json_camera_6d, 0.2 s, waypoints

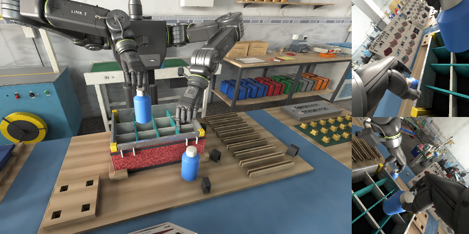R -111 -86 550, 0 85 52, 52 45 -73, 15, tips 12 20 104, 12 58 105, 5 37 53, -9 35 47, -18 35 43. L 25 16 550, -4 86 51, 47 -44 77, 31, tips 13 -9 105, 13 -69 106, 5 -37 62, -8 -34 55, -18 -33 50. Base. Camera 482, 1 -85 -52
{"right": {"position": [-0.111, -0.086, 0.550], "rotation": [0.856, -0.265, 0.444, 0.517, 0.446, -0.731], "gripper": 0.015, "thumb": [0.012, 0.020, 0.104], "index": [0.012, 0.058, 0.105], "middle": [0.005, 0.037, 0.053], "ring": [-0.009, 0.035, 0.047], "little": [-0.018, 0.035, 0.043]}, "left": {"position": [0.025, 0.016, 0.550], "rotation": [-0.883, -0.274, 0.381, 0.467, -0.437, 0.768], "gripper": 0.031, "thumb": [0.013, -0.009, 0.105], "index": [0.013, -0.069, 0.106], "middle": [0.005, -0.037, 0.062], "ring": [-0.008, -0.034, 0.055], "little": [-0.018, -0.033, 0.050]}, "base": [0.000, 0.000, 0.000]}

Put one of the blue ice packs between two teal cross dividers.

{"right": {"position": [-0.115, -0.075, 0.577], "rotation": [0.859, -0.257, 0.443, 0.512, 0.451, -0.731], "gripper": 0.000, "thumb": [0.014, 0.042, 0.098], "index": [0.016, 0.037, 0.098], "middle": [0.005, 0.037, 0.053], "ring": [-0.009, 0.035, 0.048], "little": [-0.018, 0.034, 0.044]}, "left": {"position": [0.045, 0.053, 0.499], "rotation": [-0.999, -0.029, 0.014, 0.027, -0.522, 0.852], "gripper": 0.031, "thumb": [0.013, -0.009, 0.105], "index": [0.013, -0.069, 0.106], "middle": [0.005, -0.037, 0.062], "ring": [-0.008, -0.034, 0.056], "little": [-0.018, -0.032, 0.049]}, "base": [0.001, 0.000, -0.001]}
